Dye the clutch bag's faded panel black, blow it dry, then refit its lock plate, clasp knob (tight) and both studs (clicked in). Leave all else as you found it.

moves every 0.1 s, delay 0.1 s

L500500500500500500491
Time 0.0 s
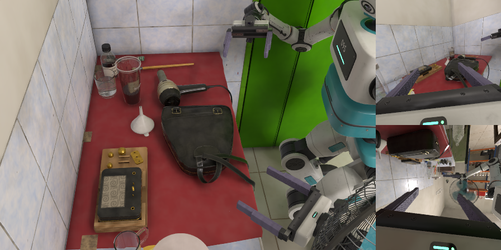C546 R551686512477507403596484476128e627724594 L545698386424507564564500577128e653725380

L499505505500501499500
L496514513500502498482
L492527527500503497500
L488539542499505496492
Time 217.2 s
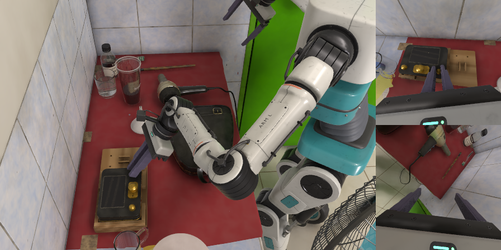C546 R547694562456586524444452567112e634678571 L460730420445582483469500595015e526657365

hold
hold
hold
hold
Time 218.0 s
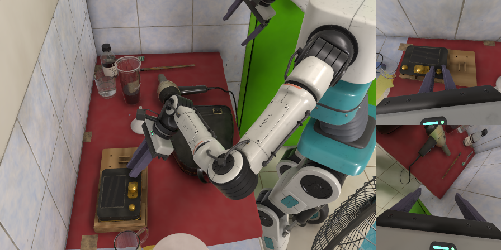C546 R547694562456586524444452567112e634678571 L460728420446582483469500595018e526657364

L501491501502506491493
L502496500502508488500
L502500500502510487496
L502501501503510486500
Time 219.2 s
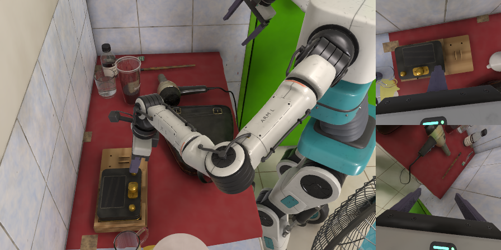C546 R548694562455586524444452567112e634678571 L462728421475597499494500600000e523649363

L501516499
L501517499
hold
hold
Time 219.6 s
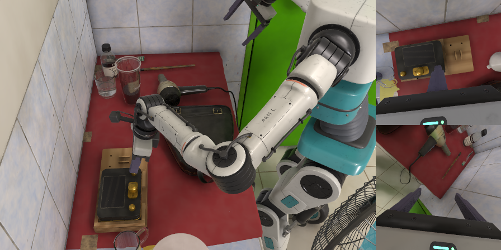C546 R548694562455586524444452567112e634678571 L462728421475597499494500600000e523650363

L501510500
L501504499
L501495496500498499500
L501487492500494500500
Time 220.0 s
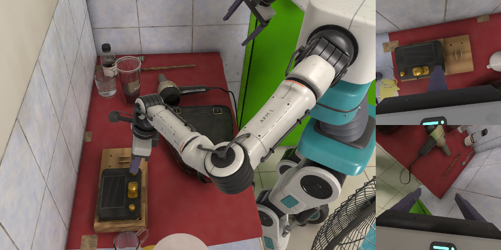C546 R547694562456586524444452567112e634678571 L462728421476597499494500600000e523650363

L500486486500489500500
L501492480500486499500
L502496477500484499500
L502497476500483499500
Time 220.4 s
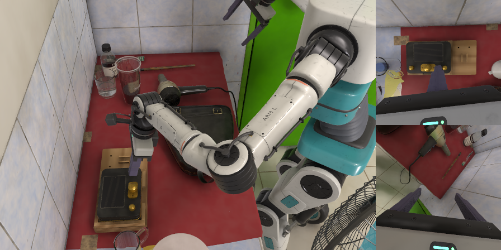C546 R547694562456586524444452567112e634678571 L462724414477597495477500597000e524645360

L502498477500483499500
L501499477500483500500
L501501477500483500500
L502503477499483500500
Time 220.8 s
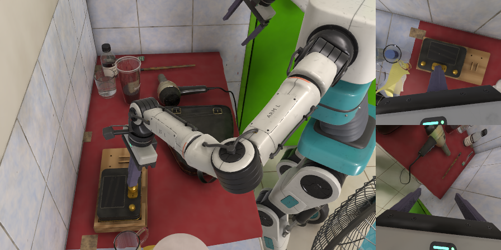C546 R547694562456586524444452567112e634678571 L463723404480597489452500588000e526640357

L502504477499483501500
L502505477499483501500
L501506479500485500500
L501508483500489500500
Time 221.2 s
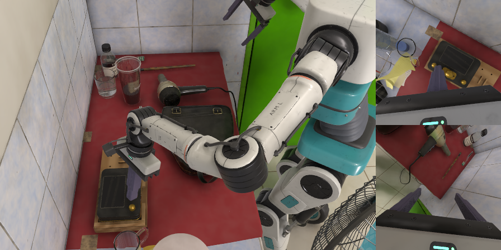C546 R547694562456586524444452567112e634678571 L464725394483597484431500573000e527636355

L501509490499494500500
L501510497499497500500
L500511500500499500500
L500511500
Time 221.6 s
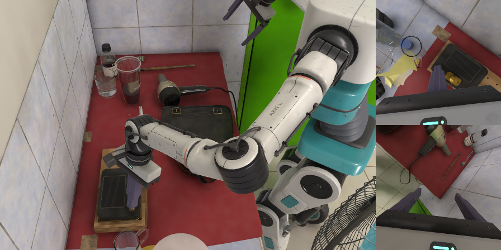C546 R547694562456586524444452567112e634678571 L464728390484597482425500566000e527637355

L501513500
L501515499
L500516499
hold
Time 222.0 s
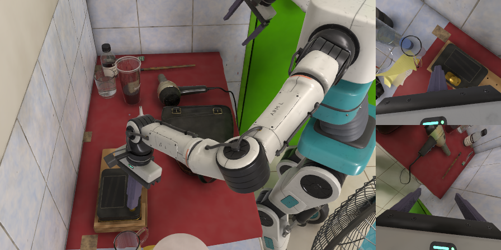C546 R548694562455586524444452567112e634678571 L464728390483597482425500566000e527637355

hold
hold
hold
L500513499
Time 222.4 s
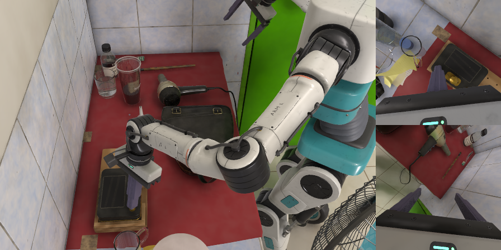C546 R548694562455586524444452567112e634678571 L464728390483597481425500566000e527638355

L500508499
L500498499
L500488501500501500510
L499475506500504501508
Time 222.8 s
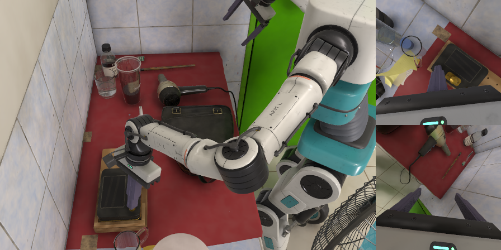C546 R547694562456586524444452567112e634678571 L464728390484597482425500566000e527637355

L499469513500508502521
L498470524501514504500
L497472533501519505539
L497473540500523506500
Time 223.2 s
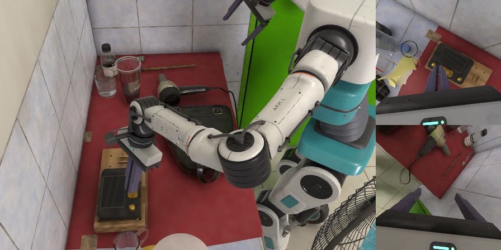C546 R547694562456586524444452567112e634678571 L463715398477596486437497578009e527630354

L497474545500525507533
L497474547500526508500
L497473547499526509507
L497473547498526510500
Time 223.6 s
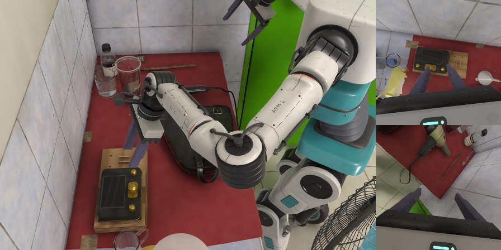C546 R547694562456586524444452567112e634678571 L462703417463593496471492595061e526633355

L497473546497525510509
L497474544496524510500
L497476542496522510500
L498481534497518509500
